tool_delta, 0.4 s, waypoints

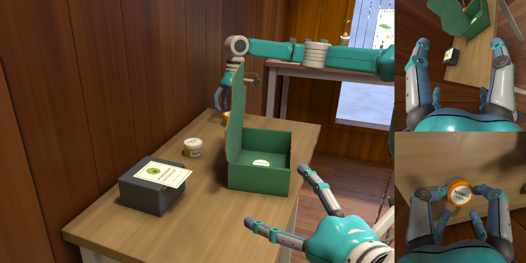R 103 427 1096, -11 98 -19, -95 -16 -25, 59, tips 0 -36 123, 37 0 123, 0 36 123, -37 0 123. L 137 317 371, -27 30 92, 96 17 22, 126, tips 0 73 123, 73 0 123, 0 -73 123, -73 0 123. Base. Camera 486, -1 42 91, 100 2 0

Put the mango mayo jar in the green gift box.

R500499534501499500492t500501500i495500500m500492500r508500500 L500501500 B500500500
